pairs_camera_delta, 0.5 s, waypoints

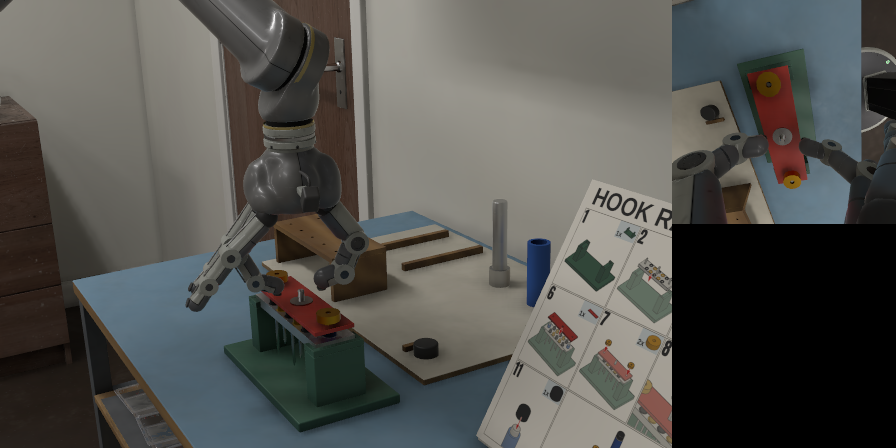R -44 78 1142, 5 95 31, -98 11 -18, 36, tips 0 -31 158, 30 124 157, 0 28 160, -30 118 163. Base. Camera 540, -5 -95 -31

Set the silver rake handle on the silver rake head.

position x=+34 y=-32 z=+24 rotation rx=+2.3 ry=+4.5 rz=+1.0 grip=+1 thumb thumb_x=+0 thumb_y=+0 thumb_z=+0 index index_x=+0 index_y=+0 index_z=+0 middle middle_x=+0 middle_y=+0 middle_z=+0 ring ring_x=+0 ring_y=+3 ring_z=-3 | base forward=+0 left=+0 turn_left=+0.0
